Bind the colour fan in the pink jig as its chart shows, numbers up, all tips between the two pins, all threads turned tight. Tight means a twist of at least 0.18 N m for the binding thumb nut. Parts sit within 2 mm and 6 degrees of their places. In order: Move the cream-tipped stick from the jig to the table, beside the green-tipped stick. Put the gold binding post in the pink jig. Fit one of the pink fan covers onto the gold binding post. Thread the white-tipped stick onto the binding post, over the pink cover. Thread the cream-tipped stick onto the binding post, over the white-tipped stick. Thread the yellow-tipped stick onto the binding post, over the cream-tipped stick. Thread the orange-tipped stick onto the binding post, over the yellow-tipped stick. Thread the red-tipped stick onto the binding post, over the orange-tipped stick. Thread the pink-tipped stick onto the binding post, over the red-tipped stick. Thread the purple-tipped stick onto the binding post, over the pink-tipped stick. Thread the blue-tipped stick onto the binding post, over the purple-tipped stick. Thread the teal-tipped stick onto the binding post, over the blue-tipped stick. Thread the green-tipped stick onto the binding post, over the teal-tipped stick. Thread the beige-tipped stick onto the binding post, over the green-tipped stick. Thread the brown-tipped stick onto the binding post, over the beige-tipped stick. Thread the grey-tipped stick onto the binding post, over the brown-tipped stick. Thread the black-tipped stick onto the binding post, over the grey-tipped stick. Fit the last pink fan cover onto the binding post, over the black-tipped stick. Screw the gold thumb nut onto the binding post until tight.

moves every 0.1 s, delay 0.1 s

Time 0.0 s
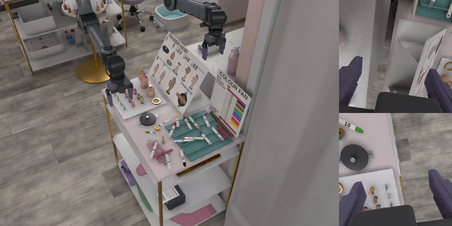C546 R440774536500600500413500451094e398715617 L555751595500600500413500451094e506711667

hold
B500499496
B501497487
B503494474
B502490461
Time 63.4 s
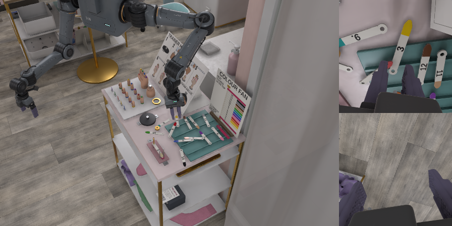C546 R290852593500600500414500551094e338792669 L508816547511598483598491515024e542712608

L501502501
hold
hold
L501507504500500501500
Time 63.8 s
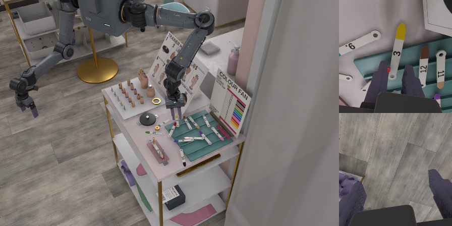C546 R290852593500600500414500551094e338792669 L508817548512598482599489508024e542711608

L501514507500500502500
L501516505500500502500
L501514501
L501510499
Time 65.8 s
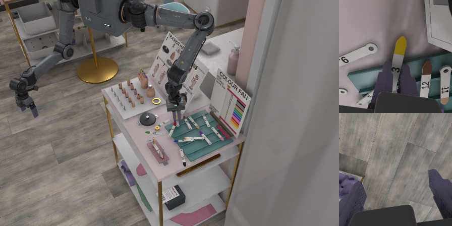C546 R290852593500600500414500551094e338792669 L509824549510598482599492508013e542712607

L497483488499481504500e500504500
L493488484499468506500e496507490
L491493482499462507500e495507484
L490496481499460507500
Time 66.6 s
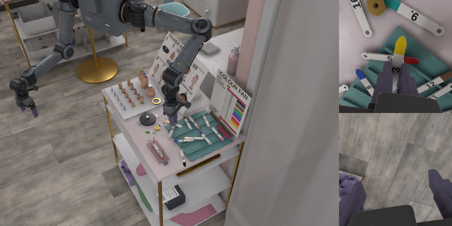C546 R290852593500600500414500551094e338792669 L503816535507599487549508587013e538714598

L490496481499460506500
L491496482500460505500
L491496482500460505500
L491497481500460505500
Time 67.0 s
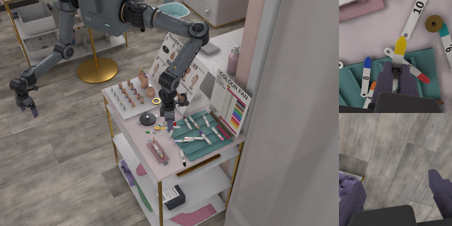C546 R290852593500600500414500551094e338792669 L499814527505599491488510599013e534715589

L491497482500460504500
L491496482500459504500
L491496482500459504500
L491496481500460503500
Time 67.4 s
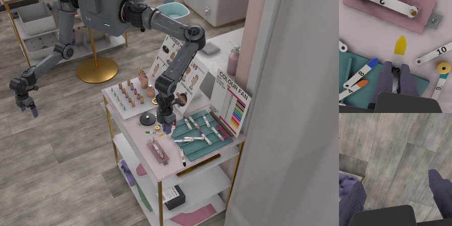C546 R290852593500600500414500551094e338792669 L495812519504600493432507573013e529715581

L490496481501460503500
L490497482501460503500e485498482
L491496482501460503500e485497483
L491496481501460502500
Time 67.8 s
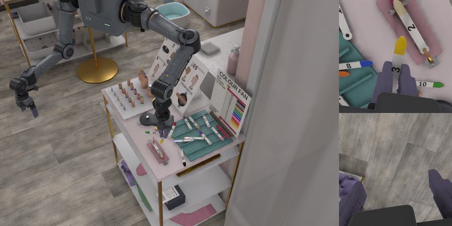C546 R290851593500600500414500551094e338791669 L491811511502600497402503520013e522715574

L491497482501461502500
L492497484501464502500
L494497488501472501500
L496498492501481500500
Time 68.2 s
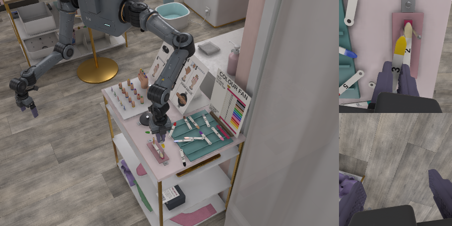C546 R290851593500600500414500551094e338792669 L487809503500600499407500463013e515716567

L497499496500490500500
L499500499
hold
hold
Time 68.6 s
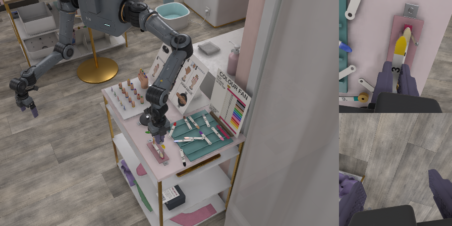C546 R290852593500600500414500551094e338792669 L486809501500600499413500452013e513716565

L495501496
L491502493
L493502495
L498503498
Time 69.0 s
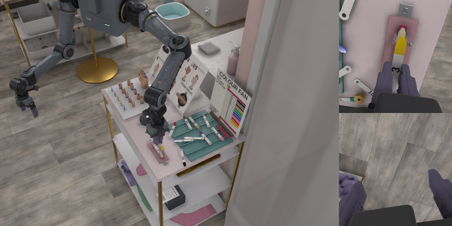C546 R290851593500600500414500551094e338792669 L484809499500600500412500452013e511716564

L501504500
L500506500
L499509500
L500511500
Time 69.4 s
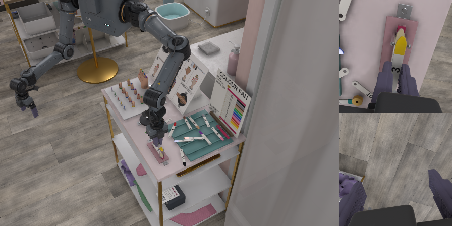C546 R290852593500600500414500551094e338792669 L484812499500600499412500452013e510717563

L500512501
L500512500
L500512500
L500512500e496501496
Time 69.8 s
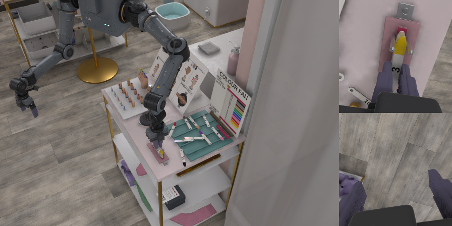C546 R290852593500600500414500551094e338792669 L484817499500600500412500452013e509719562

L500512500
L500511499500500501511
L500507500
L500501500500500500500
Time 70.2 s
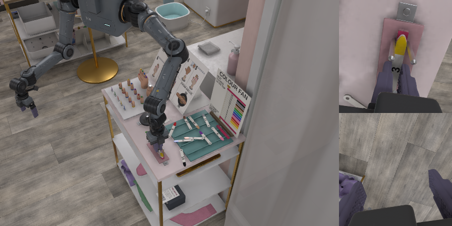C546 R290852593500600500414500551094e338792669 L484822499500600500412500452013e507720561

L500500500
hold
hold
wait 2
L504491501500505500500
